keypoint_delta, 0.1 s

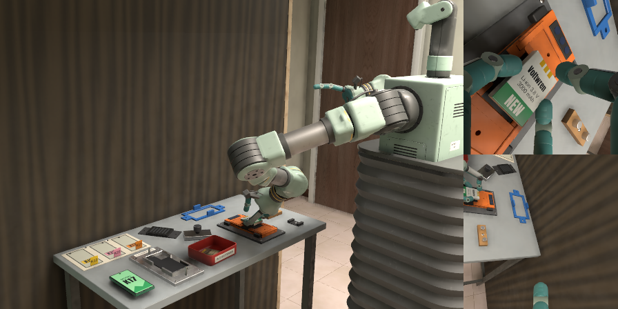R 343 258 1723, -92 32 -22, -27 -13 95, 142, tips 0 -82 147, 71 41 147, -71 41 147. L 71 595 1512, -51 68 53, -50 -73 47, 40, tips 0 24 144, 27 -12 145, -28 -12 145. Camera 648, 0 25 97, 100 -1 0

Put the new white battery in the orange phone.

R500500500500500499500500499 L501502499508510494493489508t500500500i491502497m510502497
